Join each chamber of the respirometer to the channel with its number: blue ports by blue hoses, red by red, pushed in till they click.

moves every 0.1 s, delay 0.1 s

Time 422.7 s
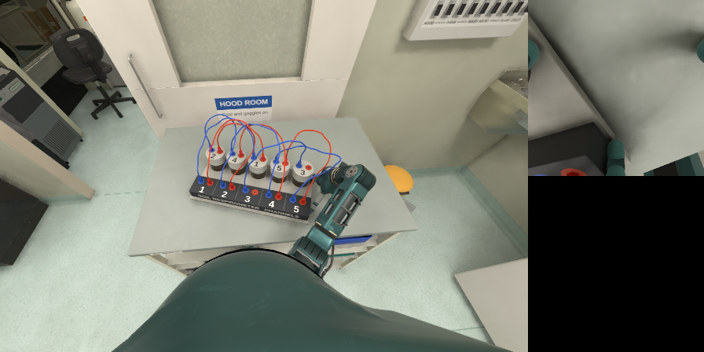C554 R557673347492600501535504407136t500424653i569540653m437536655e527636281 E492554

R486496503500500502500t500490497m483510493
R485496503m482510492
R484495504t500489496m481511492
R483494504t500488496m480511491
R482494504t500486495m480512490
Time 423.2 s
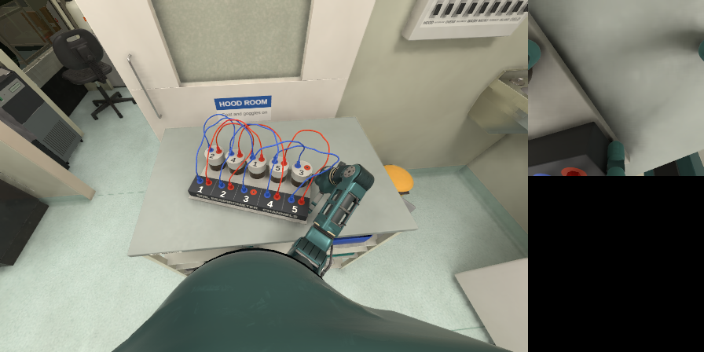C554 R555672347492600501536504407137t500425654i570540653m435537654e526637281 E492554

R481494505t500485494m479512489
R480493505t500484493m479512489
R480492505501501504500t500482493m479512489
R480493505t500481494m479512489
R479493505t500482495m479512489
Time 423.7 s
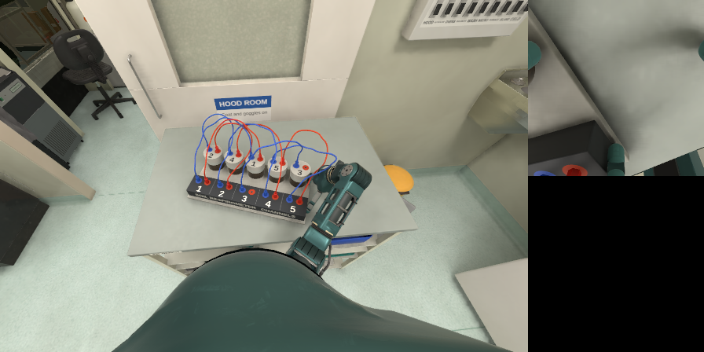C554 R553671347492600501536504407139t500425653i570540653m433539653e524637281 E492554

R479492506500501504500m478513489
R479492506
R479492506501501504500t500483494
R478493506m479512489
R478493506m479512488
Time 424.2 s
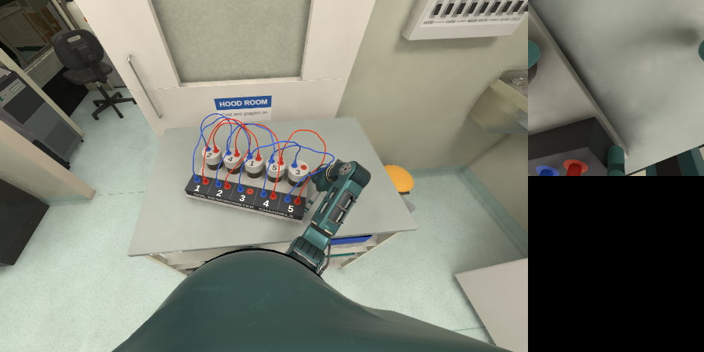C554 R552670348492600501536504407141t500424653i570540653m431540653e524637282 E492554

R478492506
R478492506t500482493m479512488
R478492506
R477492506501501505500
R477492506t500482494
